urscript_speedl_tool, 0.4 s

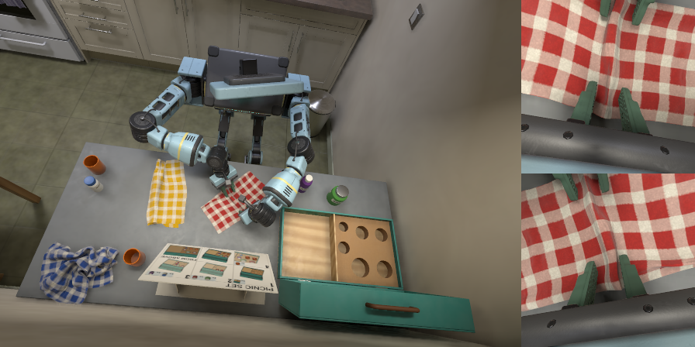R 4 1095 422, 28 89 -36, -78 0 -63, 31. L 77 1095 339, -28 89 35, 78 0 63, 31. Base. Camera 1111, 12 90 43, 99 -13 0

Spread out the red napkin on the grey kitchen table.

speedl(in_tool([0.000, -0.002, 0.000, 0.01, -0.02, 0.00]), a=5) # right
rq_move(196) # right
speedl(in_tool([-0.002, 0.001, -0.001, 0.00, 0.02, 0.00]), a=5) # left
rq_move(197) # left
set_base([0.000, 0.000, 0.000])
